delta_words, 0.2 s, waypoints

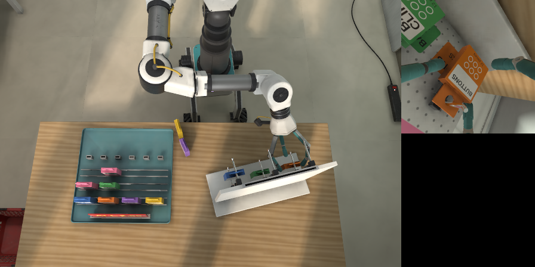R 312 1033 216, 29 75 -60, 80 15 58, 74, tips 0 -43 200, 37 22 199, -37 22 200. Base. Camera 1139, 0 95 30, 100 0 0

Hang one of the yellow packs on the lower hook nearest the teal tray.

R left 30 away 50 open 1t500500500i500500500m499501500 B500500500
